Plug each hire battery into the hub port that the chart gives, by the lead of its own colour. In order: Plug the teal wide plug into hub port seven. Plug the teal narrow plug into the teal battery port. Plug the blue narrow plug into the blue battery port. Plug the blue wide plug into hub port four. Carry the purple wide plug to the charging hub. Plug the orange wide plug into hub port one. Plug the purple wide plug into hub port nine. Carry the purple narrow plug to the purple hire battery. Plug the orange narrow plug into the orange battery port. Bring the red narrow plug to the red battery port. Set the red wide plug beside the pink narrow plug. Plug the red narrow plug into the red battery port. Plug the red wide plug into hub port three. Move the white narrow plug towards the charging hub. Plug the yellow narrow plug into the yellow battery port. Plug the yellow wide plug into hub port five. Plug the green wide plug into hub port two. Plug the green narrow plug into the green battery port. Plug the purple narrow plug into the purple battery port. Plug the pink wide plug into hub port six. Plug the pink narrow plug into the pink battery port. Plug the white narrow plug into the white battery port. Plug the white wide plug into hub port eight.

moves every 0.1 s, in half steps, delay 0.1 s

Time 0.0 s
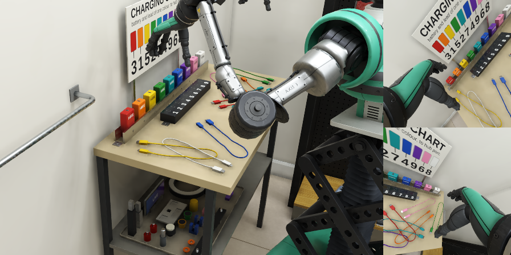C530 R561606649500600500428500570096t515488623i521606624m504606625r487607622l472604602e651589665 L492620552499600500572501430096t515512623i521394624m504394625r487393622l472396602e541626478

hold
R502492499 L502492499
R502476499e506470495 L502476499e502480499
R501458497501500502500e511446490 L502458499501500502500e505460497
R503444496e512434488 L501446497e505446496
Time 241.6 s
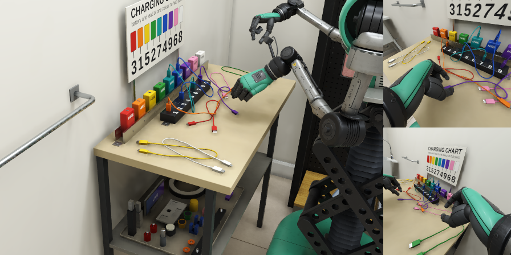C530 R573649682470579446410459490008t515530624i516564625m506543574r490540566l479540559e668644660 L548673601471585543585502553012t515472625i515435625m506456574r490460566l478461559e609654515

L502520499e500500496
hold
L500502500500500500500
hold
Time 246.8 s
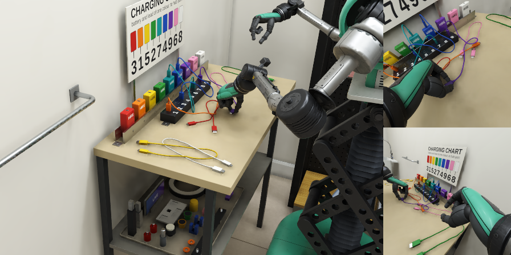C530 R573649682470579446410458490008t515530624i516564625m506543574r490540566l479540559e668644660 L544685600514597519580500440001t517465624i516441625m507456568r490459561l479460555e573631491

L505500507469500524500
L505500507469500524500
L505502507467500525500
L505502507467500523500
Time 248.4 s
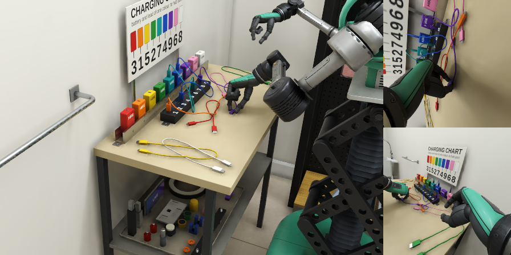C530 R573649682470579446410459490008t515530624i516564625m506543574r490540566l479540559e668644660 L544685601470587460580500440001t516465624i516440625m507456568r490459561l479460555e570636521

L504508505469500524500m500500501
L504508505469500524500m500500502r500500501
L502508504470500522500i500502499l500500501
L501508502482500514500r500500501
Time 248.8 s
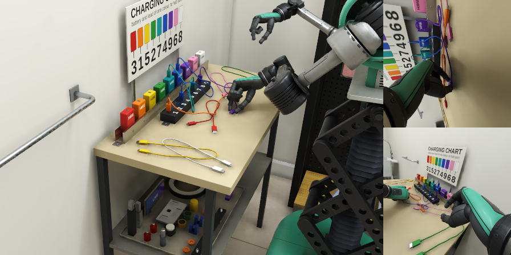C530 R573649682470579446410458490008t515530624i516564625m506543574r490540566l479540559e668644660 L545686602455567441580500439002t515465625i516440626m507456570r490459562l479460556e572636532

L500506500493500505500
hold
hold
L499504498t503493498i501507498
Lt504484494i503516494m500500499r499500499l501500499
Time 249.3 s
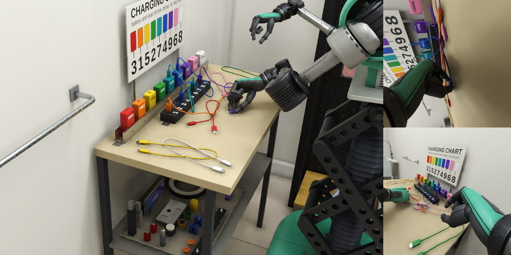C530 R573649682470579446410458490008t515530624i516564625m506543574r490540566l479540559e668644660 L545686602452561437580500440002t515466625i516440625m507456571r490459563l478460557e573636536

L499496498t505475490i505524490m500500497r499500497l500500498
L499488498t505475489i505525489
L500480500t503479491i504521491m500500497r500500497l500499498
L500478500t501486495i502513495m500500497r500499497l501499498
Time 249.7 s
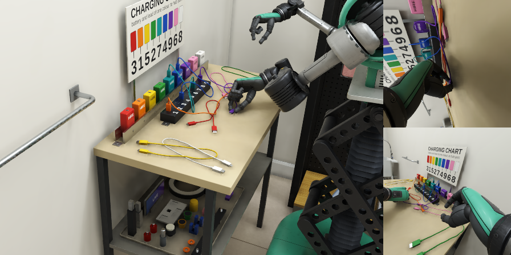C530 R573649682470579446410459490008t515530624i516564625m506543574r490540566l479540559e668644660 L545686602452561437580500440000t516464624i516442625m507456569r490459561l478460555e573636535

L502478499t501497499i501504499m500500497l501499498e489490500
L500472500t501496499m500500497r500499497l500499498
L500480500t500506503i499494503m499501509r500501508l500502506
Lt500503503i499499502
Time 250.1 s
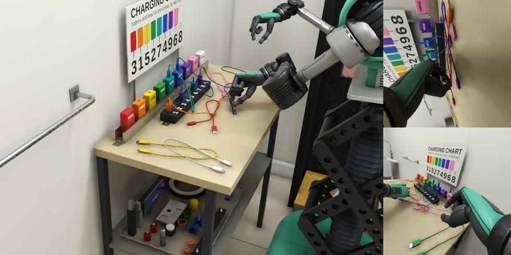C530 R573649682470579446410458490008t515530624i516564625m506543574r490540566l479540559e668644660 L545681602452562437580500439000t515457622i517448623m507456565r490458558l479459553e571634535

Lt500501502l501502506
Lt500497501i500505500m500499502r500500502
Lt501494498i501506498
Lt502483493i503517493m500500497r500500498l500499498
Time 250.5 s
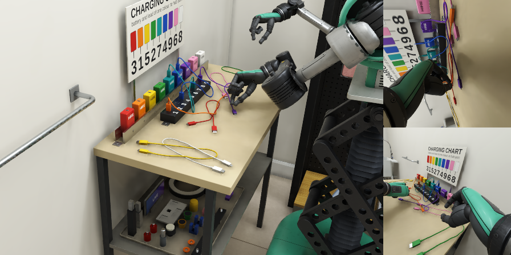C530 R573649682470579446410458490008t515530624i516564625m506543574r490540566l479540559e668644660 L545679602452562437580500439000t515460625i516446626m506457574r490460566l479461559e570634535

Lt502479491i504521491r500500497l501500497
L500498500t502485495i503515495m500500497r500500498l501500498
L500490500t502493497i502508497m500500499
L500482500t501506499i499494499m500500502r500500501l500500502
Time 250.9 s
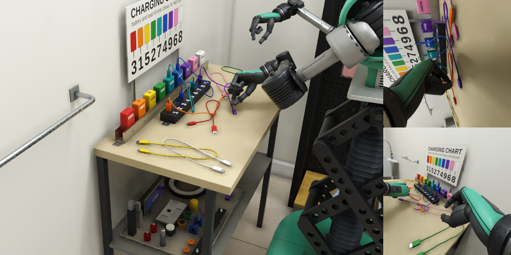C530 R573649682470579446410459490008t515530624i516564625m506543574r490540566l479540559e668644660 L545679602452562437580500439000t514457624i517448625m506457572r490460564l479461557e570634535

L500476500t500516500i498483501m500500503r500500502
L500476500t499515500i498481501r500500502
L500484500i498488500l500500501
Lt500504500r500500501
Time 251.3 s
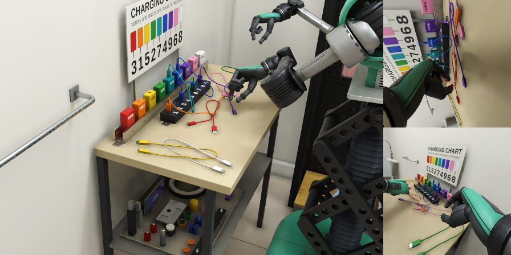C530 R573649682470579446410458490008t515530624i516564625m506543574r490540566l479540559e668644660 L545675602452562438580500439009t515470624i517435626m506456574r490460565l479461559e569633535

hold
hold
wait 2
Le492492501
Le479476507
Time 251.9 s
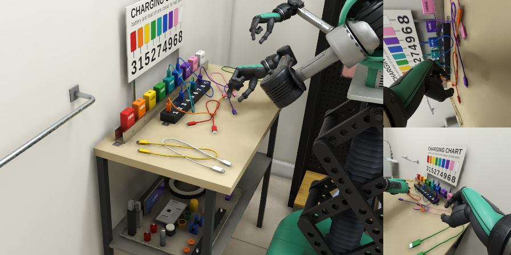C530 R573649682470579446410459490008t515530624i516564625m506543574r490540566l479540559e668644660 L545674602452562437580500439015t515475624i515432626m506456574r490460566l479461559e569633535

Le471464513
Lt500499500e470460515
L499500498500496500500t501500500e479468516
L499500498500490500500t501494499i501506499m500500499r500500499l500500499e494486516
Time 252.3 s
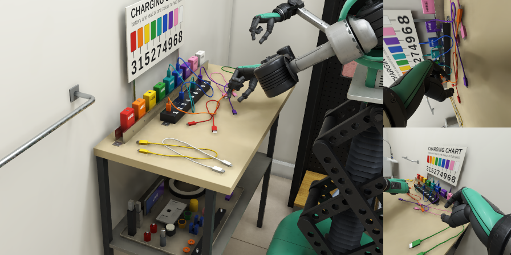C530 R573649682470579446410459490008t515530624i516564625m506543574r490540566l479540559e668644660 L545674602452562437580501440015t515474624i515432626m506456574r490460566l479461559e564627537

L498500501502482499500t500499500i499501500m500500501r499500500l501500500e508500518
L502502504503476497500t500495499i500505499m500500499r500500499e500480535
L501504502503470497500t499502501i499498501m500500501r500500501l500500501e479430562
L496500500502464499500t500497499i500504499m500500499r501500500l500499500e476412569
